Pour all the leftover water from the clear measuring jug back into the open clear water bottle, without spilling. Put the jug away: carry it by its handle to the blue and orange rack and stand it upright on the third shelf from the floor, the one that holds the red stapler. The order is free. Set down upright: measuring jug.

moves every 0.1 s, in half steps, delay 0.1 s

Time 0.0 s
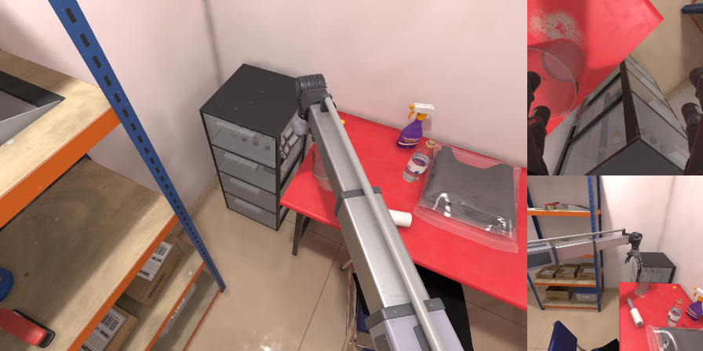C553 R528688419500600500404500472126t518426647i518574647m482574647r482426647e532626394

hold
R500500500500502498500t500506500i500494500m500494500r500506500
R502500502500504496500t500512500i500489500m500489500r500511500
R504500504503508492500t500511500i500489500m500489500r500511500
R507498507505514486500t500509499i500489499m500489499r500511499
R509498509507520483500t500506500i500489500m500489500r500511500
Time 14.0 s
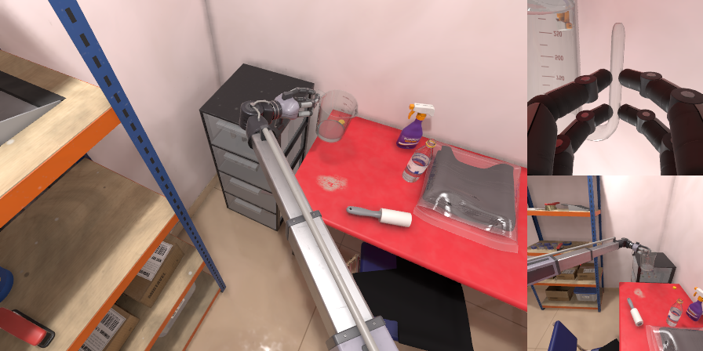C553 R537659450584519551448500585005t519490646i518511646m482510646r482490647e494648394

R500450500e500454500
R500456500e500452500
R500466500e500460500
R500478500e500476500
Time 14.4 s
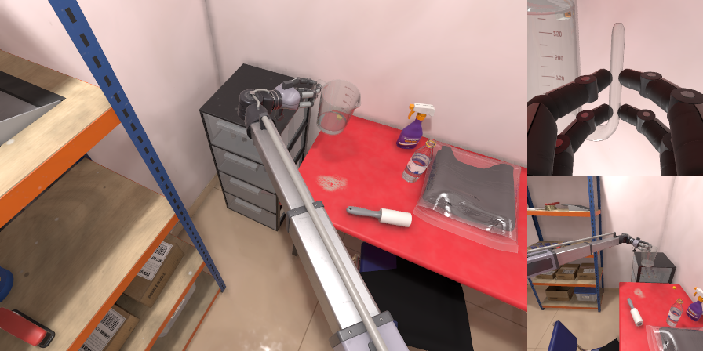C553 R537650450583521551448500585005t519490646i518511646m482510646r482490647e494638395

Re500490500
Rt499507496i501486494m501487494r501519491
hold
R500498498
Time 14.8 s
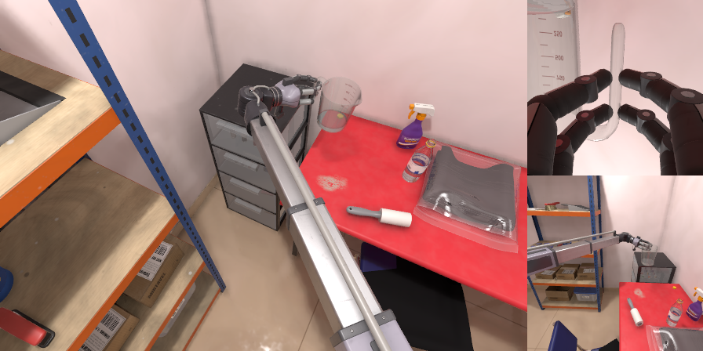C553 R537650450583521551448500585005t519490646i518511646m482510646r482490647e494637395

hold
hold
R502498500
R506500499500500500500
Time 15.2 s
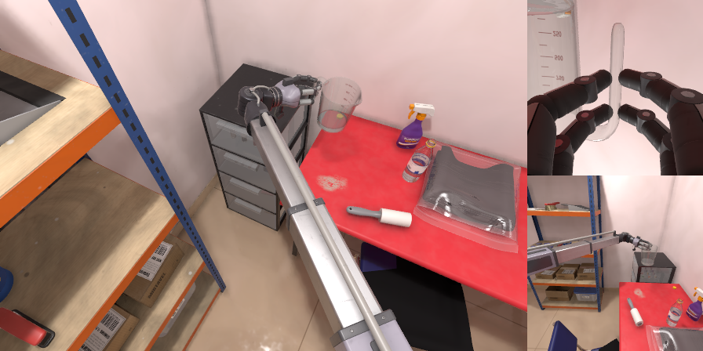C553 R537650450583521551448500585005t518490646i518511646m482510646r482490647e494637394

R512502497502500502500
R520502496505500506500
R528504496507500509500
R539506495509498511500
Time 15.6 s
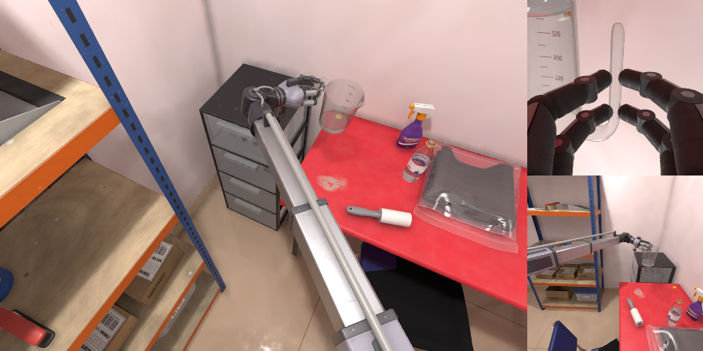C553 R541651449583522552448494585005t518490645i518511646m482510646r482490647e498637393

R549506492511498513500
R557506491515500515500
R565508489517500517500
R573510490518498520500
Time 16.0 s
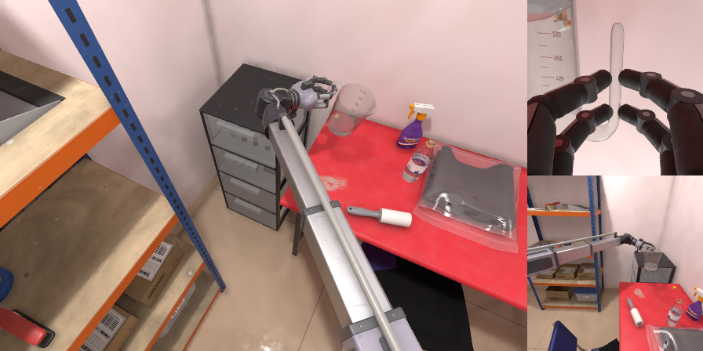C553 R552652448580525555449480583005t518490645i518511646m482510646r482490647e509637390

R583510489520498522500
R589508489524498526500
R591508490524498526500
R591506488524498526500
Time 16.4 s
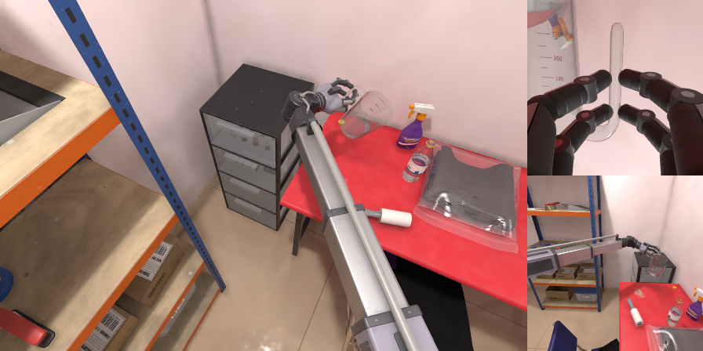C553 R572655446573529561454455577005t518490646i518511646m482510646r482490647e528637384

R589506487524500524500t500507497i501485494m501487494r501519490
R583504489524500524500
R575502492522498520500
R565502491519498518500
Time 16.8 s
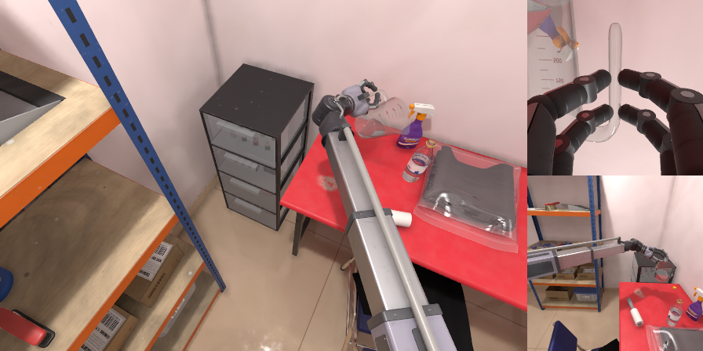C553 R587655444568530566462438568005t519490646i518510646m482510646r482490646e547637378

R557500493515498515500
R549498494513500515500
R539498495511500511500
R530498497507500509500
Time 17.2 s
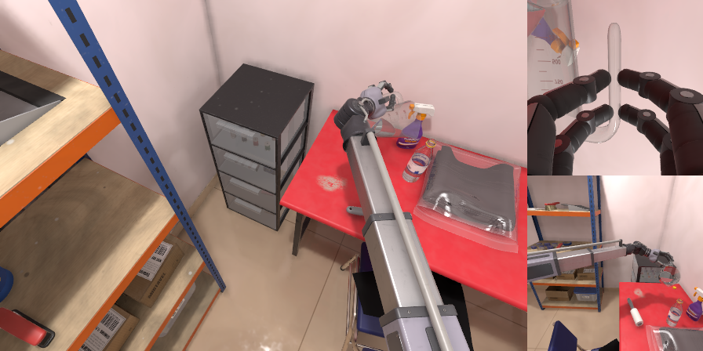C553 R597655443565530570468428561005t519489646i518510646m482510646r482490646e558637375

R522500498505500506500
R514498497504500504500
R506500499
R502500498
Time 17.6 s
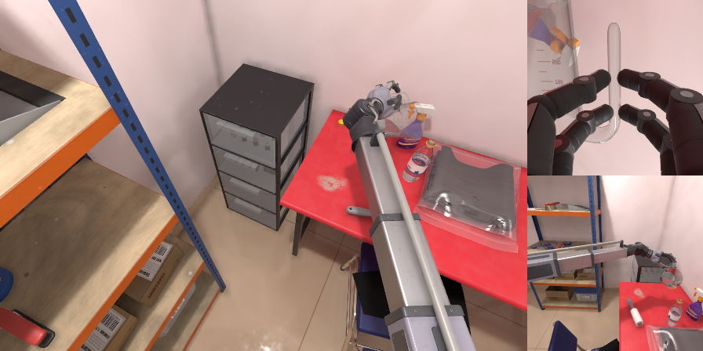C553 R600655443564531571471424559005t519489646i518510646m482510646r482490646e561637374

hold
hold
Ri501486494m501486494r501519491
R502498500502500500500
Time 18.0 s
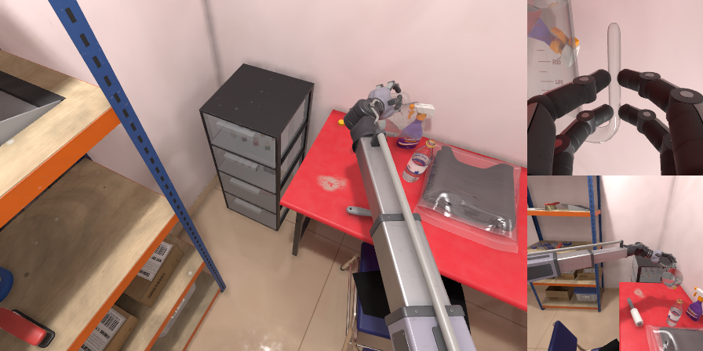C553 R601655442564531571471425559005t519489646i518510646m482510646r482490646e561637374

R506498501
R510498499504500502500
R516496499506500502500
R522496500508500505500
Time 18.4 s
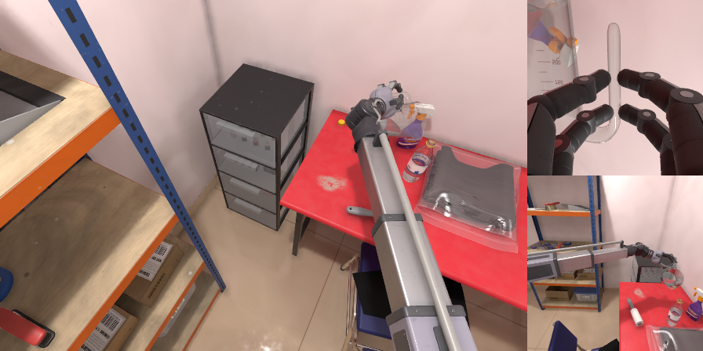C553 R602655443563530572472423557005t519489646i518510646m482510646r482490646e563637373

R528496500510500505500
R530496503509500507500
R534498503507500509500i501487494m501485493r501519491
R536500505507500511500
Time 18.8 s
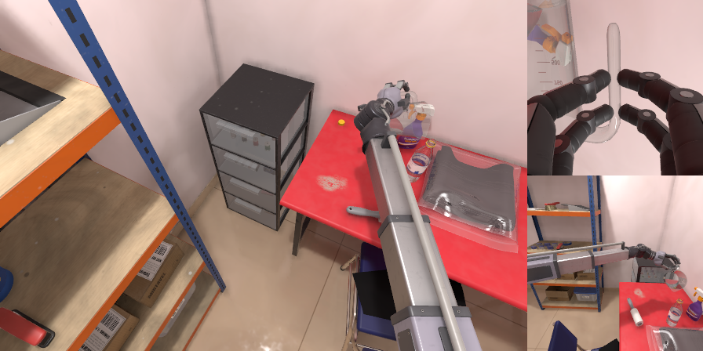C553 R608654443562528573476418552005t519489646i518510646m482510646r482491646e569637373

R540502505507500511500
R538504505507500511500
R536506505505502510500
R536504505505502510500
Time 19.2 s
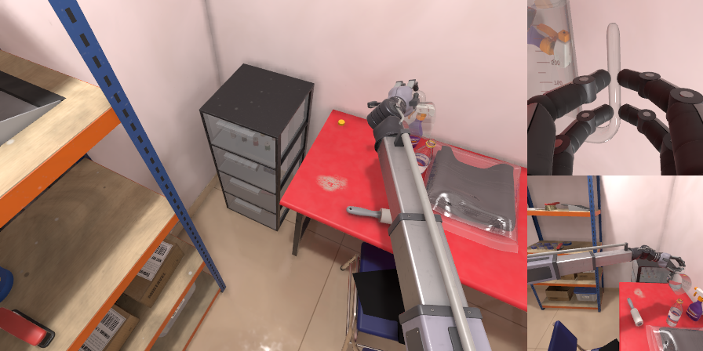C553 R616655444560530574483414548005t519489646i518510646m482510646r482491646e577637374

R532504503507500511500
R526502500507500509500
R522498498507500509500
R517496493507502507500
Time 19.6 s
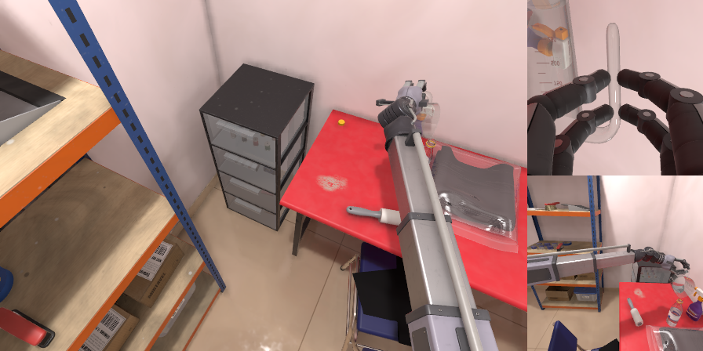C553 R623655445558530576490410543005t519489646i518510646m482511646r482491646e583637373

R511492491509502507500
R505492488510500505500
R505492490510500505500i501487495m501485493r501518491
R507494491508500505500
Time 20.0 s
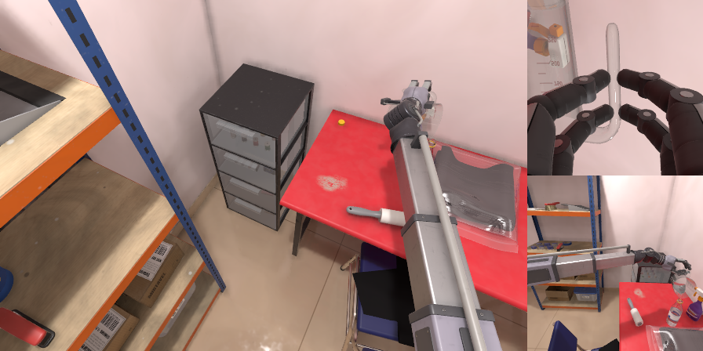C553 R624654443557528577494408538005t519489646i518510646m482511646r482491646e585636371

R507494493508500505500
R505494492506500502500
R505496492506502502500
R502496494
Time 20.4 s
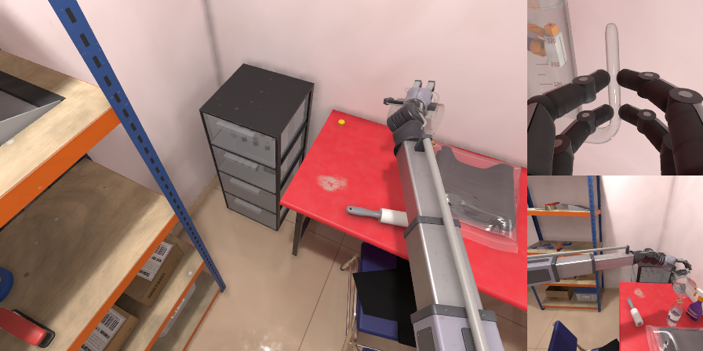C553 R625653441557526578497406534005t519489646i518509646m482511646r482491646e587636369

R502498496504500502500i501488495m501485493r501518492
R502498496i501488495m501485493r501518492
R502498496504500500500i501488495m501485493r501518492
R502498498504500500500i501488495m501485493r501518492
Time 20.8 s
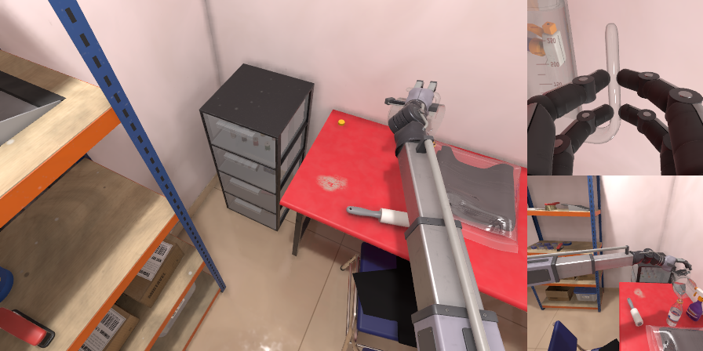C553 R625652441556525579497405533005t519489646i518509646m482511646r482491646e587637368

R502498498504500502500i501488494m501485492r501518491
R502496496t499509496i501488494m501485492r501518491
R502496496502500502500i501488495m501485493r501518492
R502496496502500502500i501488495m501484493r501518491
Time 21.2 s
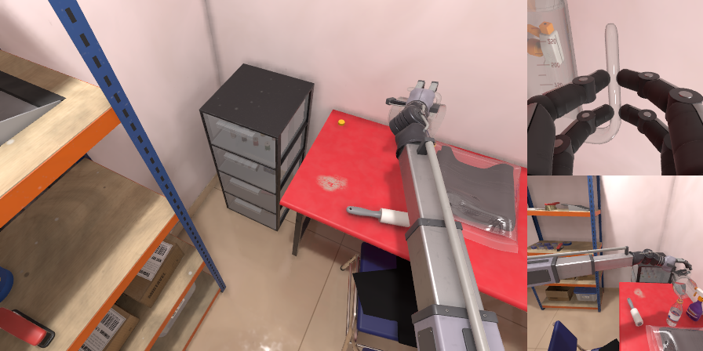C553 R626652440556524579498405530005t518489646i518509646m482511646r482491646e588637367

R502498496502500502500
R502498496502500502500
R502496496502500502500
R502496496502500502500
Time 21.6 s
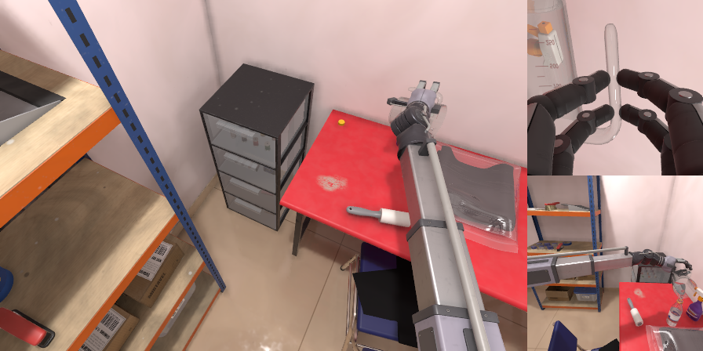C553 R626652440556524580499404529005t518489646i518509646m482511646r482491646e588637366

R500496496502500502500
R500496496502500502500
R502496496502500502500
R504496496502500504500
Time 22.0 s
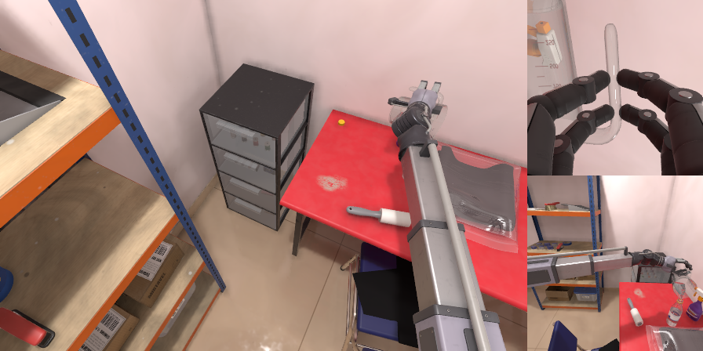C553 R627651439556523580501404527005t518489646i518509646m482511646r482491646e589637365

R502496496504500504500
R502498496
R502500496504500502500
R504498496
